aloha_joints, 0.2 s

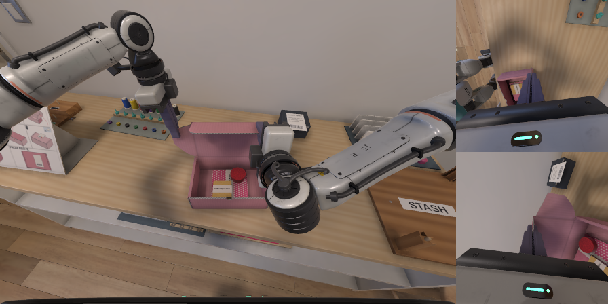R joints 97 25 -115 137 12 -104 27, 494 -88 244, 96 0 -29, -29 1 -96, 2. L joints 86 32 -73 82 88 -100 -41, 528 160 195, 0 -8 -100, 100 -1 0, 2. Torso joints 373. Base. Head 0 49. Camera 148 0 539, 66 0 -75, 0 -100 0
[1.496, 0.559, -1.279, 1.439, 1.528, -1.747, -0.709, 0.01, 1.696, 0.436, -2.012, 2.391, 0.207, -1.821, 0.465, 0.02, 0.373, 0.000, 0.000, 0.000, 0.001, 0.851]

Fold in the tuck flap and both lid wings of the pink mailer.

[1.497, 0.556, -1.277, 1.428, 1.536, -1.754, -0.715, 0.00, 1.557, 0.360, -2.172, 2.312, -0.181, -1.988, 0.497, 0.00, 0.372, 0.000, 0.000, 0.000, -0.001, 0.850]
